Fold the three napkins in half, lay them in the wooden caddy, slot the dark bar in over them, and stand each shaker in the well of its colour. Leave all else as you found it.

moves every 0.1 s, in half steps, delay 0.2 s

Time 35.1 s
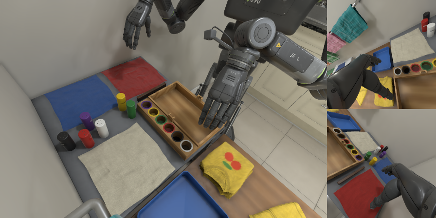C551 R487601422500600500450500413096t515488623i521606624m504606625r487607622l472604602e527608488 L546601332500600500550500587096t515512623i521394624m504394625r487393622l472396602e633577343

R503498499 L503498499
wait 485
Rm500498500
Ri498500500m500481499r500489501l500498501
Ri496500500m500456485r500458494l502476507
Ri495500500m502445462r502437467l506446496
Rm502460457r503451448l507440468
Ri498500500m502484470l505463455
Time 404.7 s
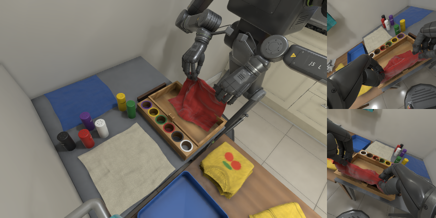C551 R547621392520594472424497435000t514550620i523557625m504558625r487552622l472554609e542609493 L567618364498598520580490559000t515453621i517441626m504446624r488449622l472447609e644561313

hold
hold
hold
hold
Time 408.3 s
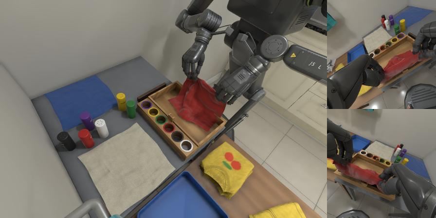C551 R547621392520594472424497435000t514550620i523557625m504558625r487552622l472554609e542609493 L567618364498598520580490559000t515453621i517441626m504446624r488449622l472447609e644561313

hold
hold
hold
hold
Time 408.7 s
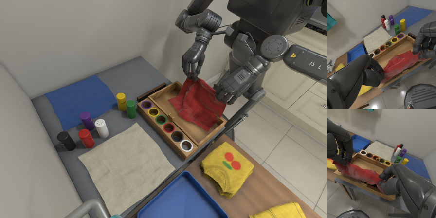C551 R547621392520594472424497435000t514550620i523557625m504558625r487552622l472554609e542609493 L567618364498598520580490559000t515453621i517441626m504446624r488449622l472447609e644561313

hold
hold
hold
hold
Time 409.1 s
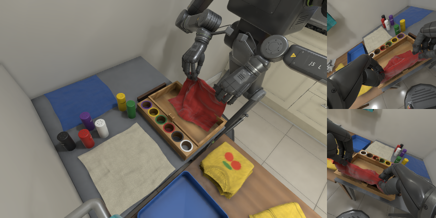C551 R547621392520594472424497435000t514550620i523557625m504558625r487552622l472554609e542609493 L567618364498598520580490559000t515453621i517441626m504446624r488449622l472447609e644561313

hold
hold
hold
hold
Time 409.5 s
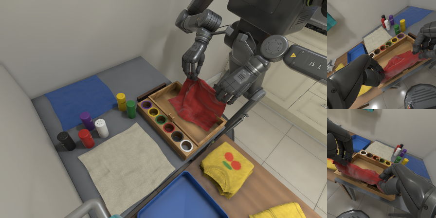C551 R547621392520594472424497435000t514550620i523557625m504558625r487552622l472554609e542609493 L567618364498598520580490559000t515453621i517441626m504446624r488449622l472447609e644561313

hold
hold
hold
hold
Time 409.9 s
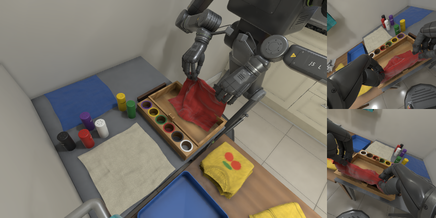C551 R547621392520594472424497435000t514550620i523557625m504558625r487552622l472554609e542609493 L567618364498598520580490559000t515453621i517441626m504446624r488449622l472447609e644561313

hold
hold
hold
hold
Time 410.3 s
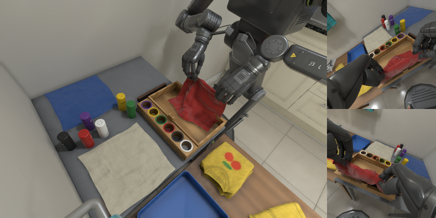C551 R547621392520594472424497435000t514550620i523557625m504558625r487552622l472554609e542609493 L567618364498598520580490559000t515453621i517441626m504446624r488449622l472447609e644561313

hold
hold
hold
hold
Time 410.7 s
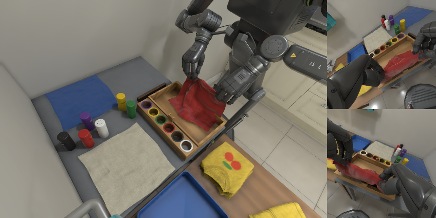C551 R547621392520594472424497435000t514550620i523557625m504558625r487552622l472554609e542609493 L567618364498598520580490559000t515453621i517441626m504446624r488449622l472447609e644561313

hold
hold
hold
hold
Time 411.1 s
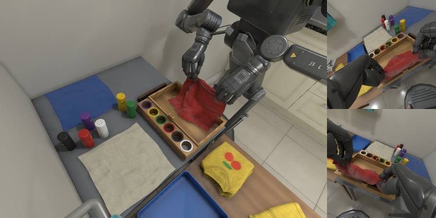C551 R547621392520594472424497435000t514550620i523557625m504558625r487552622l472554609e542609493 L567618364498598520580490559000t515453621i517441626m504446624r488449622l472447609e644561313

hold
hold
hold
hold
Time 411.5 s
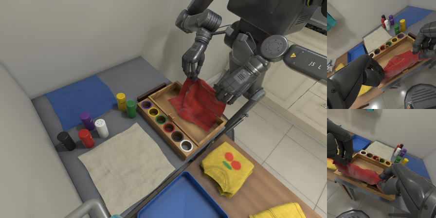C551 R547621392520594472424497435000t514550620i523557625m504558625r487552622l472554609e542609493 L567618364498598520580490559000t515453621i517441626m504446624r488449622l472447609e644561313

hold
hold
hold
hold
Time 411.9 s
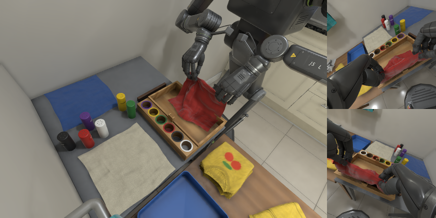C551 R547621392520594472424497435000t514550620i523557625m504558625r487552622l472554609e542609493 L567618364498598520580490559000t515453621i517441626m504446624r488449622l472447609e644561313

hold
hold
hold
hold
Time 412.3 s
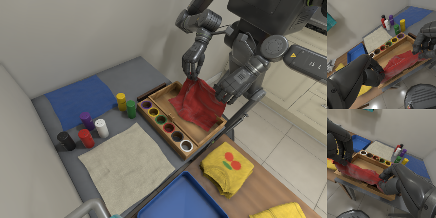C551 R547621392520594472424497435000t514550620i523557625m504558625r487552622l472554609e542609493 L567618364498598520580490559000t515453621i517441626m504446624r488449622l472447609e644561313

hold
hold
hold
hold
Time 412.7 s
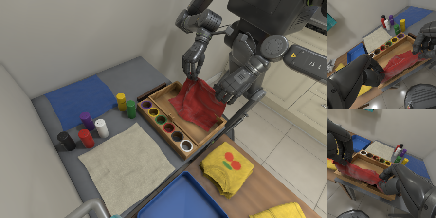C551 R547621392520594472424497435000t514550620i523557625m504558625r487552622l472554609e542609493 L567618364498598520580490559000t515453621i517441626m504446624r488449622l472447609e644561313

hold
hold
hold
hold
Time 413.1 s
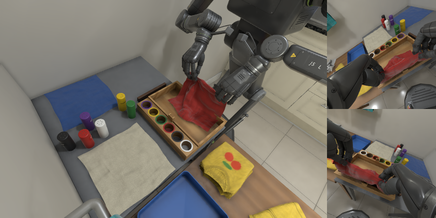C551 R547621392520594472424497435000t514550620i523557625m504558625r487552622l472554609e542609493 L567618364498598520580490559000t515453621i517441626m504446624r488449622l472447609e644561313

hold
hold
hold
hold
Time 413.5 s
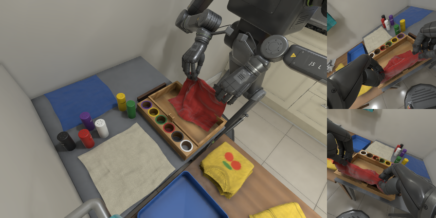C551 R547621392520594472424497435000t514550620i523557625m504558625r487552622l472554609e542609493 L567618364498598520580490559000t515453621i517441626m504446624r488449622l472447609e644561313

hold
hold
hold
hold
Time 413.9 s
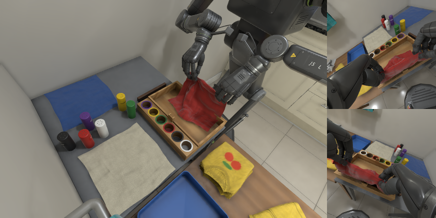C551 R547621392520594472424497435000t514550620i523557625m504558625r487552622l472554609e542609493 L567618364498598520580490559000t515453621i517441626m504446624r488449622l472447609e644561313

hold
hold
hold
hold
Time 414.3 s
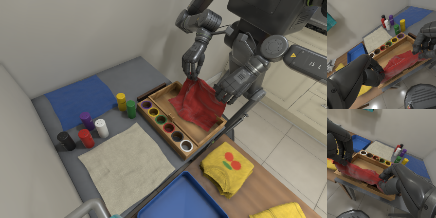C551 R547621392520594472424497435000t514550620i523557625m504558625r487552622l472554609e542609493 L567618364498598520580490559000t515453621i517441626m504446624r488449622l472447609e644561313

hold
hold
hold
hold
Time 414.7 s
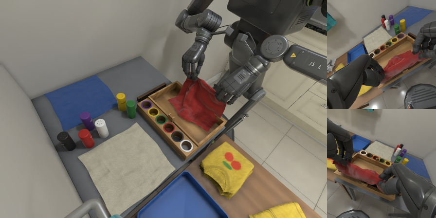C551 R547621392520594472424497435000t514550620i523557625m504558625r487552622l472554609e542609493 L567618364498598520580490559000t515453621i517441626m504446624r488449622l472447609e644561313

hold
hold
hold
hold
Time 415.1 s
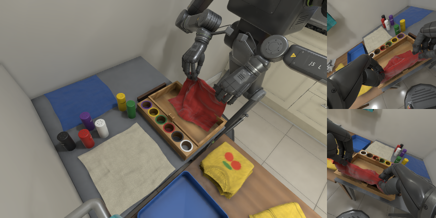C551 R547621392520594472424497435000t514550620i523557625m504558625r487552622l472554609e542609493 L567618364498598520580490559000t515453621i517441626m504446624r488449622l472447609e644561313

R494494501502500497500 L497494498501500491500
R492490497503500492500 L495492497504500483500
R489486495504502490500 L492488497507500478500e471486493
R489484495504502490500 L494488498507502478500e471482493
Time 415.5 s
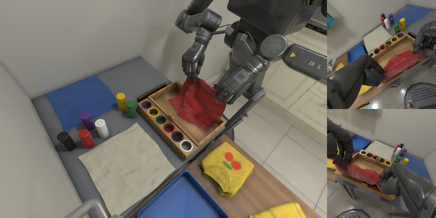C551 R547620392522594473424499435000t514550620i523557625m504558625r487552622l472554609e542609492 L567617364501598521580487559000t515453621i517441626m504446624r488449622l472447609e644561313

R489480495505500492500 L495484497507502478500
R490476496505500492500 L497480498507502478500
R492472495506500490500 L497476498507502478500
R492470495505500489500 L496472500507502478500
